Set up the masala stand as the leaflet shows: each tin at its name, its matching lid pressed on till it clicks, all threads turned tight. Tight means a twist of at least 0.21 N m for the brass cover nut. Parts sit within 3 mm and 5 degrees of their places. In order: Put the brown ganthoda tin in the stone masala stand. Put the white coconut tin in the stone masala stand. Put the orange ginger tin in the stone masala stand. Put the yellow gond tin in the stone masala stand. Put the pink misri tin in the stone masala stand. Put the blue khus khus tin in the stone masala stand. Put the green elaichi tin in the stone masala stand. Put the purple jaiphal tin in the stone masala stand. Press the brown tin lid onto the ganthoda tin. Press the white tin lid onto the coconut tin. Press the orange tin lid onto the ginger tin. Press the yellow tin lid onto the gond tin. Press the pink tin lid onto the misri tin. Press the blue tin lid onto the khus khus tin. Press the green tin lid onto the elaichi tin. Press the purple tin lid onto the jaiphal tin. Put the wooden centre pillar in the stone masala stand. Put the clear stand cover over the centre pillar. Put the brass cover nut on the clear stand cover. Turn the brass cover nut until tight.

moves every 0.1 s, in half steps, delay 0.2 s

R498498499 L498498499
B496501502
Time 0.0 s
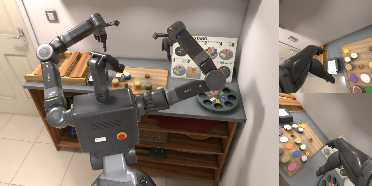C541 R527678540500600500482500598096t515488623i521606624m504606625r487607622l472604602e577672468 L435676567500600500518500402096t515512623i521394624m504394625r487393622l472396602e373653507

B486505505
B477508508
B479507507
B489503504
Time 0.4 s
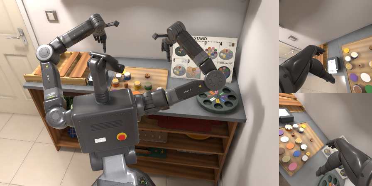C541 R526679537500600499481501598096t515488623i521606624m504606625r487607622l472604602e576672464 L433677564500600499520499402096t515512623i521394624m504394625r487393622l472396602e371653501

R501500504 L501502504
hold
hold
hold
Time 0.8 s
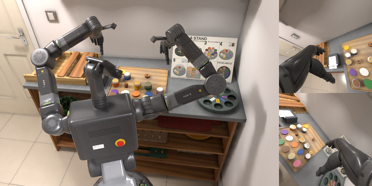C541 R525678532500600500480500598096t515488623i521606624m504606625r487607622l472604602e576672462 L432676558500600500520500402096t515512623i521394624m504394625r487393622l472396602e371653498

hold
hold
hold
hold
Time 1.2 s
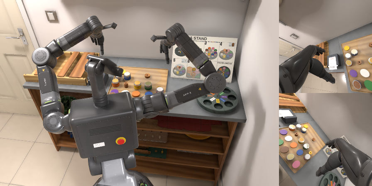C541 R524678533500600500480500598096t515488623i521606624m504606625r487607622l472604602e576672462 L432676559500600500520500402096t515512623i521394624m504394625r487393622l472396602e371653498

hold
hold
R497494497 L497496497
R498486495e501490496 L498484495e506504508
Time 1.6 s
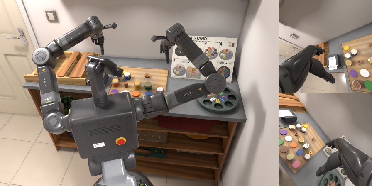C541 R525678533500600500480500598096t515488623i521606624m504606625r487607622l472604602e576672462 L432676559500600500520500402096t515512623i521394624m504394625r487393622l472396602e371653498

R498470495e501472490 L498468493e508504513
R499454496502500501500e500452483 L500454494502500501500e512496515
R499442496e498438482 L499444496e518486510
R499440496e498434482 L499440497e519478506
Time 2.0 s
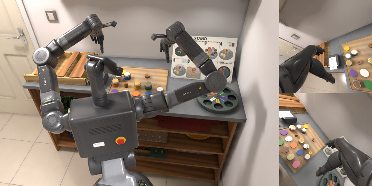C541 R525675533500600500480500598096t515488623i521606624m504606625r487607622l472604602e576669462 L432672559500600500520500402096t515512623i521394624m504394625r487393622l472396602e372654499

R497442497e496434486 L498444499e518474504
R498450499e499440489 L496452499e514472503
R497450501e499442491 L497452501e512472502
R497452501e500444494 L497452501e512470502
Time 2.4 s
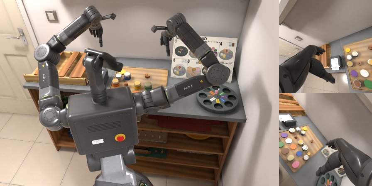C541 R525664532500600501480499598096t515488623i521606624m504606625r487607622l472604602e575656458 L432661558500600501520501402096t515512623i521394624m504394625r487393622l472396602e375650501

R496450501e498442493 L497450501e514470503
R497452501e499444496 L498454499e514472503
R497450501e499444496 L497454501e516472503
R497454501e501448498 L497458501498500499500e515476505
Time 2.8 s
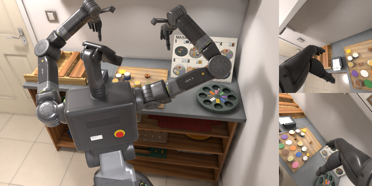C541 R525654533500600500480500598096t515488623i521606624m504606625r487607622l472604602e574642456 L432651559499600500520501402096t515512623i521394624m504394625r487393622l472396602e377643501

R497462501e504456499 L497466501e514482509
R497478501498500499500e504472501 L497478501e513498511
L497492501e512510508
hold
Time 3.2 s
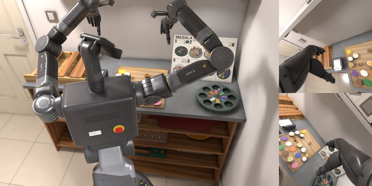C541 R525647533500600500480499598096t515488623i521606624m504606625r487607622l472604602e575634455 L432645559500600500520500402096t515512623i521394624m504394625r487393622l472396602e379640502

hold
hold
hold
hold
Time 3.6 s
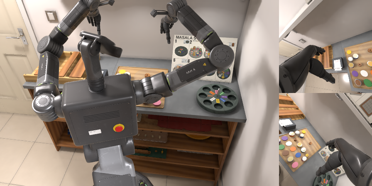C541 R525647533500600499480501598096t515488623i521606624m504606625r487607622l472604602e575633456 L432645559500600499520500402096t515512623i521394624m504394625r487393622l472396602e380641503

Rr500499500
Ri501500500m501500500r500480501l501492504
Ri502500500m502500500r501448487l503463506
Ri502500500r502438457l507439486
Rr502460448l506448460
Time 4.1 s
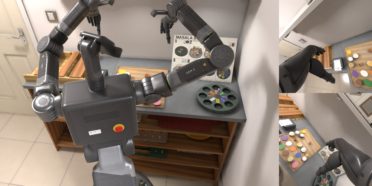C541 R525647533500600500480500598096t515488623i521606624m504606625r487601622l472602603e575633456 L432645559500600500520500402096t515512623i521394624m504394625r487393622l472396602e380641503

Rr502488462l504475456
Rr501499488l500497472
Rr500500498l500500492
R496500499t500502501i500494501m500497500r500500497l500501496 L496498499
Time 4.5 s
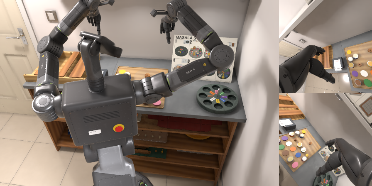C541 R525647533500600500480500598096t515488623i523606624m506606625r490540571l479538571e575633456 L432644559500600500520500402096t515512623i521394624m504394625r487393622l472396602e380641503

R494510498t500508501i500489501m500492500 L491498497
R492524497500496500500t500511501i501486501m500488500 L481498494503500499500e477492494
R487544495500488500500t500512501i501488500m500488500 L453498488e448488486
R481562494500482500500t500512500i500490500m500488500 L426496481e420482475
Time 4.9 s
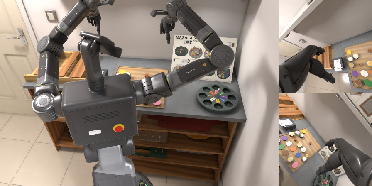C541 R525647533500600500480500598095t515491624i523599625m506603625r490540567l478539560e575633456 L432644559500600500520500402096t515512623i521394624m504394625r487393622l472396602e380641503

R474584491501474498500t500511500i500496500m500490500 L392498476e390474456
R470596490500472500500t500505500i500497500m501495500 L379498471500502500500e380464438
R469592492500472500500t500501500i500499500m501500500 L387498472e394470438
R474576495500478500500t500506500i500495500m500497500r500500499l501500499e485684607 L415498477498502499500e427488454
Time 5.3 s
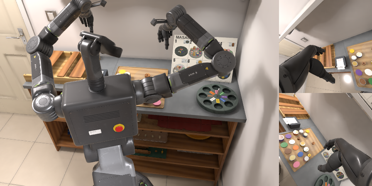C541 R521661532500600500467500594063t515508624i524585626m506586625r490540566l478539560e580651462 L417644556500600501520501402096t515512623i521394624m504394625r487393622l472396602e359636495

R480564497501482498500t500501500i500499500m500498500r500501500l501500500 L435498486e451502470
R489564496499486497500t500505500i500498500m500496500 L438500489
R482578492500482500500t500499500i500502500m500500499r500500501 L422498480
R472606488500476500500m500501500 L393496472
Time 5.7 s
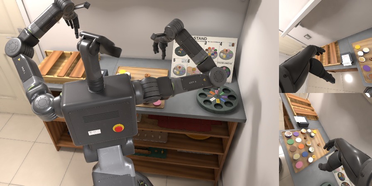C541 R517675531500600500455500589057t515511625i524582626m506584625r490540566l479539559e577676476 L402645552500600500519500402096t515512623i521394624m504394625r487393622l472396602e349635489

R467634486500468500500m500501500e466624463 L372498467
R464640488501466498500e471606442 L365498468500502500500
R466634488501466498500e471590437 L381498470
R466624488501466498500e464582445 L405498476
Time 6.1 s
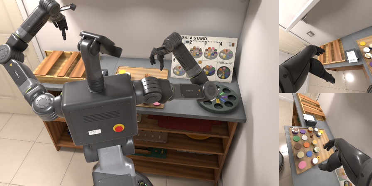C541 R513694530499600500442499581058t515511625i524584626m506584625r490540567l479539560e571700476 L384644548500600500519500402096t515512623i521394624m504394625r487393622l472396602e337639481

R468616489500466500500 L436498484
R467604491500466500500 L463498491
R467590491500466500500 L484498497
R467576491500466500500 L494498498
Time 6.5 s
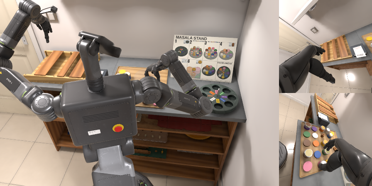C541 R506719528500600500425500566058t515510625i524584626m506584625r490540567l479539560e565716465 L364644543500600501518500402096t515512623i521394624m504394625r487393622l472396602e327643471

R468560489500468500500
R470546490500470500500
R474532491502474501500
R479520495502480501500
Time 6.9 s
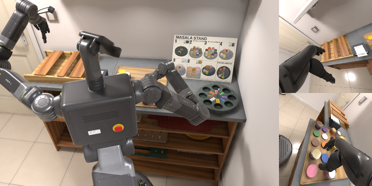C541 R500736526500600500411500546058t515510625i524584626m506584625r490540567l479539560e561721461 L362644543500600500518500402096t515512623i521394624m504394625r487393622l472396602e327643470

R487512495500486500500
hold
R498502499
hold
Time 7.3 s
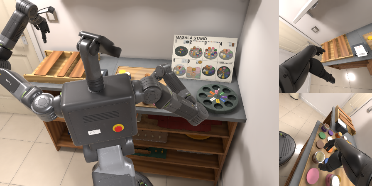C541 R496740525500600501406500535058t515510625i524584626m506584625r490540567l479539560e561722462 L362644543500600500518500402096t515512623i521394624m504394625r487393622l472396602e327643471

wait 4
R499496497
hold
L499498497
R500498500
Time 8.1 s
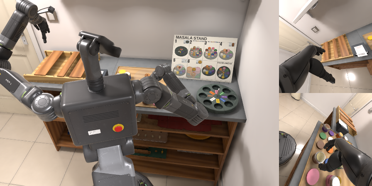C541 R496740525500600500406500534058t515510625i524584626m506584625r490540567l479539560e561722462 L362644543500600500518500402096t515512623i521394624m504394625r487393622l472396602e327643471

hold
hold
R501506498
R499516497
R499532497
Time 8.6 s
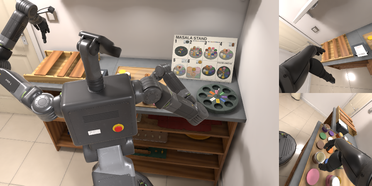C541 R496740525500600500406500534058t515510625i524584626m506584625r490540567l479539560e561721462 L362644543500600500518500402096t515512623i521394624m504394625r487393622l472396602e326643470

R499544497
R501540498e490516480
R501528498
R500512500
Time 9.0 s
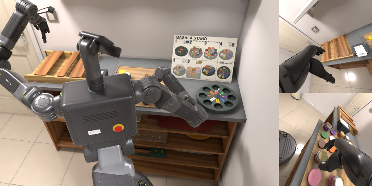C541 R496745524500600500406500534058t515510625i524584626m506584625r490540567l479539560e560723459 L362644543500600500518500402096t515512623i521394624m504394625r487393622l472396602e326643470

hold
hold
hold
Rt500505500i500495500m500495500
